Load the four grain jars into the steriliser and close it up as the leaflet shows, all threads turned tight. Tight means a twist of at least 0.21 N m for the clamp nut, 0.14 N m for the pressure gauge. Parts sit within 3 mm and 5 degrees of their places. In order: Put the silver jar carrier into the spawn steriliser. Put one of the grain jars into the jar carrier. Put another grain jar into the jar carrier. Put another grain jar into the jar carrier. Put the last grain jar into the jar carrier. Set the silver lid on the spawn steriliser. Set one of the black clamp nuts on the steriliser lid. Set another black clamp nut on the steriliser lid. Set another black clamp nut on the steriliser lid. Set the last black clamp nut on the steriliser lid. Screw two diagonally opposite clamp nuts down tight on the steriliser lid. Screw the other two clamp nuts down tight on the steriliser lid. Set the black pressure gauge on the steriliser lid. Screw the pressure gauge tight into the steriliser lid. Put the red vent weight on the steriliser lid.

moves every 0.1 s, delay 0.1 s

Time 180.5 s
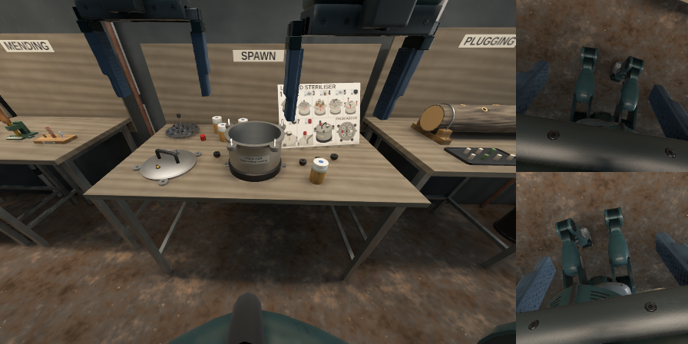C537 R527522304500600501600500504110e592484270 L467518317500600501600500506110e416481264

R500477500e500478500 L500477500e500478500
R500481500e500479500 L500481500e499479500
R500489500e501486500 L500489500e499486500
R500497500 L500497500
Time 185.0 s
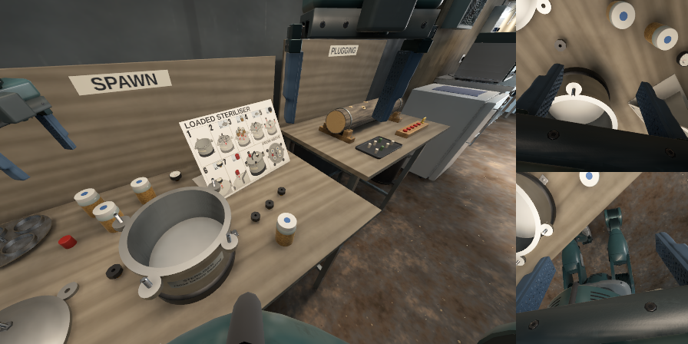C537 R527523304500600501600500504110e592483270 L398550316500599510506490599080e373517245

L443525500502466497500
L444525500502466497495
L444525500503466496500
L444525500503465496496
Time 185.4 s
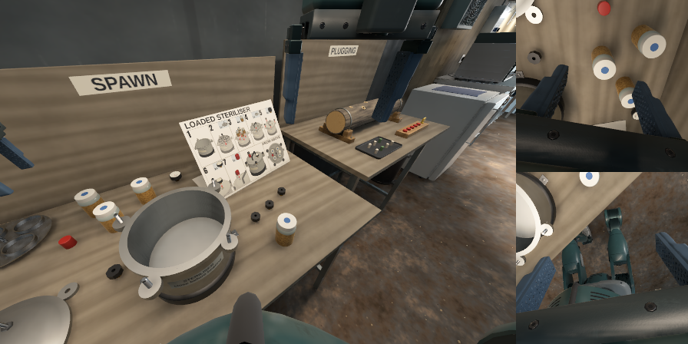C537 R527523304500600501600500504110e592483270 L374561316500599513456488589071e369528239

L444525499503466495500
L443525500503466495495
L443525500503466495500
L443525501502466495496
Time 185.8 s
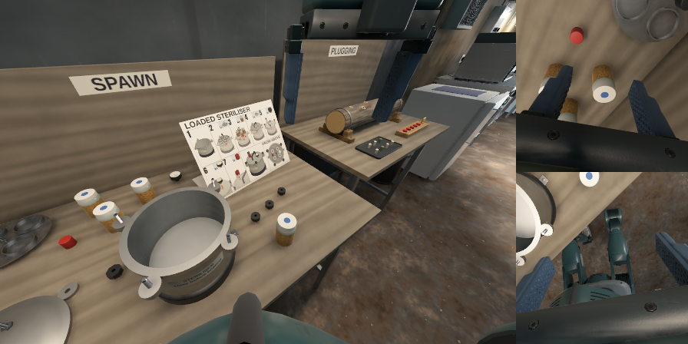C537 R527523304500600501600500504110e592483270 L350572316500599517418490556062e367535235

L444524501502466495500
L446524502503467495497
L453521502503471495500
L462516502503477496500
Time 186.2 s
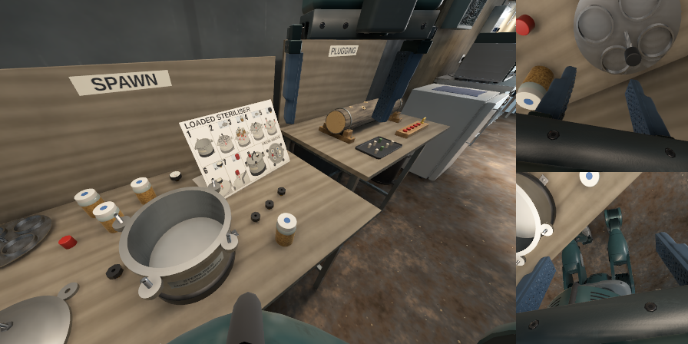C537 R527523304500600501600500504110e592483270 L327583315499598519401497510055e368534241

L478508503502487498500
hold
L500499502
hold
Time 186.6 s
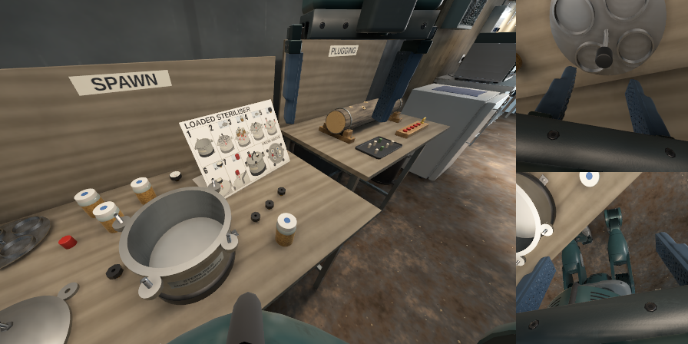C537 R527523304500600501600500504110e592483270 L319586315499598521400500494055e370534248

hold
hold
L501500489
L503502477500500500497
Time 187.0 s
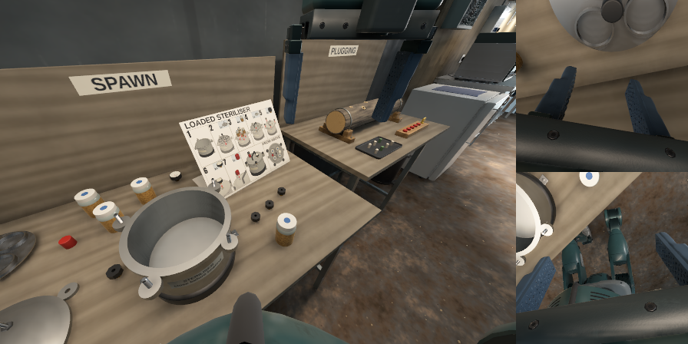C537 R527523304500600501600500504110e592483270 L319586315499598521400500494055e370534248

L503507470500499500500
L503513474
L502519486
L501522498
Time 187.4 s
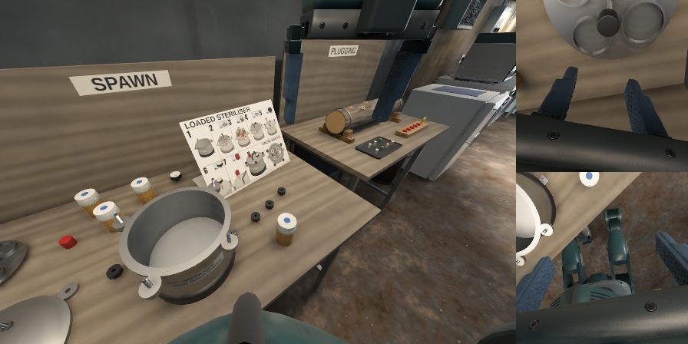C537 R527523304500600501600500504110e592483270 L320590304499598521400500493052e367539234

L500522504
L500521505500500500496
L500521505
L499520504
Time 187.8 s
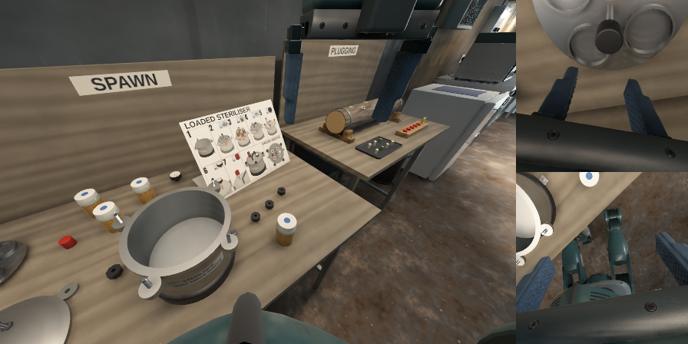C537 R527523304500600501600500504110e592483270 L320599305499598521400500493048e367541234

L499512503
L500504501
hold
hold
hold
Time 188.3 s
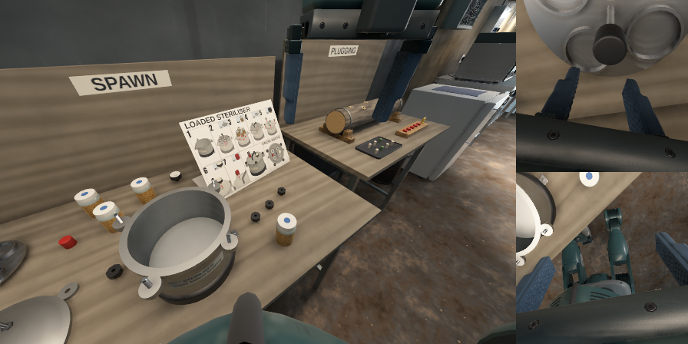C537 R527523304500600501600500504110e592483270 L320603306498598521400500493048e367541236

hold
L500487500
L500475500500502500500
L501468500499510501500
L501469499498520501503
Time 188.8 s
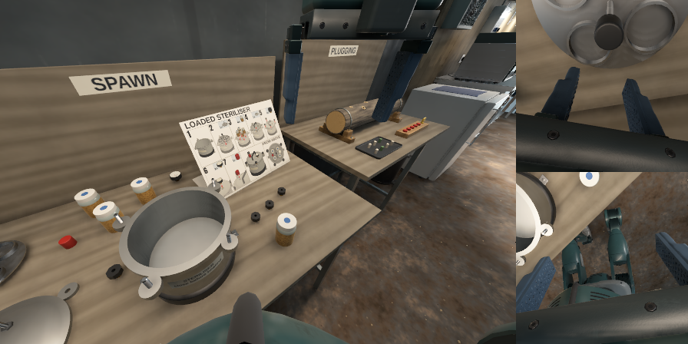C537 R527523304500600501600500504110e592483270 L320596306499598521400500496048e367540236

L501473497497531501500
L502478495497539500500
L501485490498542500500
L500492485499542500503
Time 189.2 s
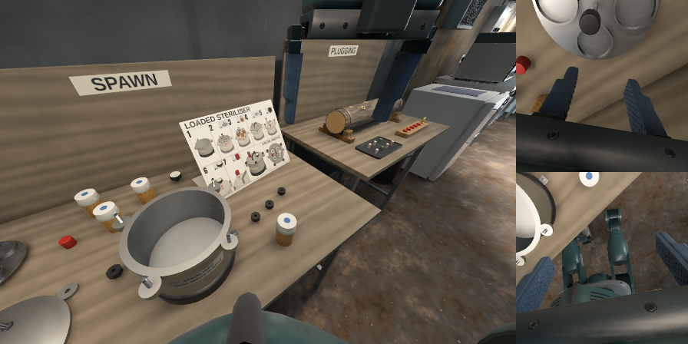C537 R527523304500600501600500504110e592483270 L320585305507599516409500542051e368537241

L500499479500542499500
L499503476501542498500
L499504477502537498500
L499504481502529498500
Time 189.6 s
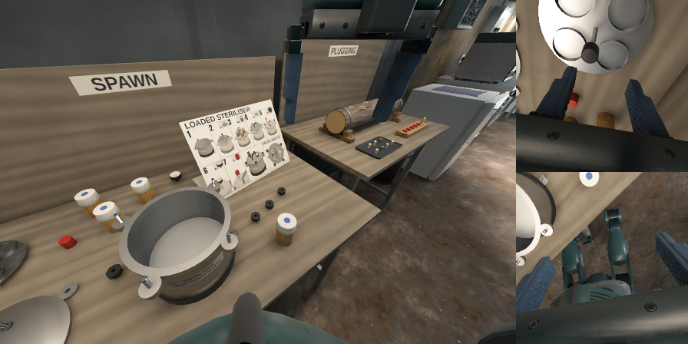C537 R527523304500600501600500504110e592483270 L320585296516598509449500586054e368536242

L500502489501517499500
L500501496500507499500
hold
hold
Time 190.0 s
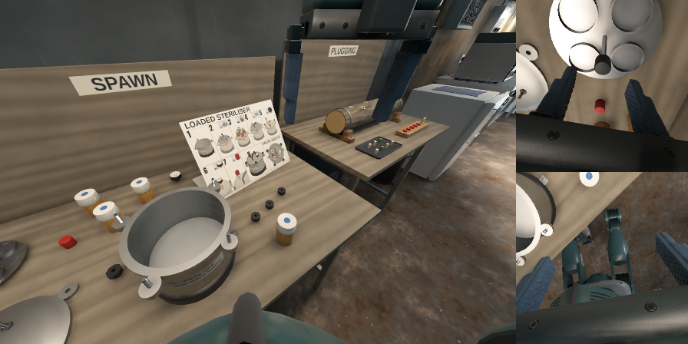C537 R527523304500600501600500504110e592483270 L320586292520598507469500595054e368537241

L501513501500499500497
L503525502
L505529502500499500500
L505526502
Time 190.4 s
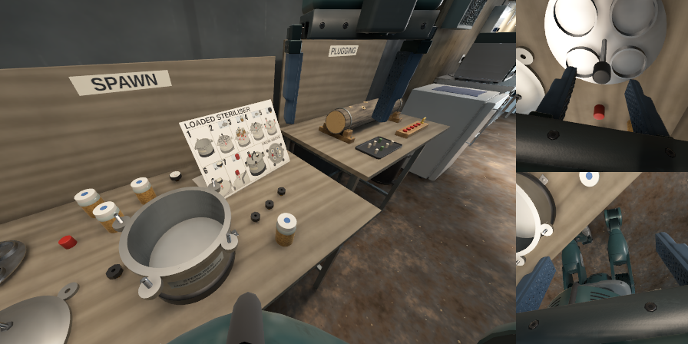C537 R527523304500600501600500504110e592483270 L321592292520598506468500595054e368538241

L505525501500500500495
L505524501
L503515501
hold
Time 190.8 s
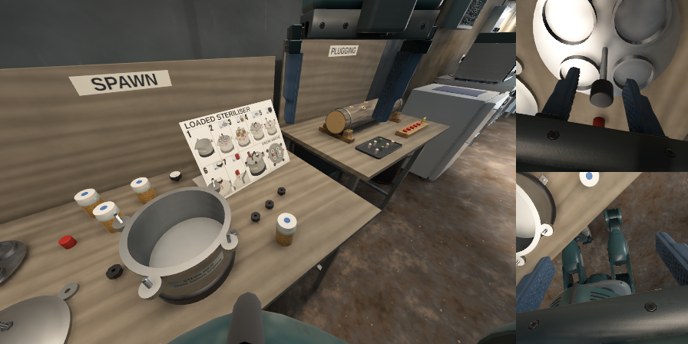C537 R527523304500600501600500504110e592483270 L323603293520598506468500595048e367541239

L500500500
hold
L500500500500500500493
hold
hold
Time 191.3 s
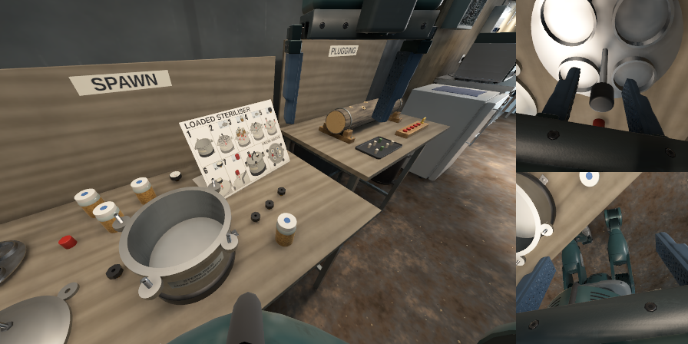C537 R527523304500600501600500504110e592483270 L323603293520598506468500595043e367542239

L500500500500500500493
hold
L500500500500500500493
hold
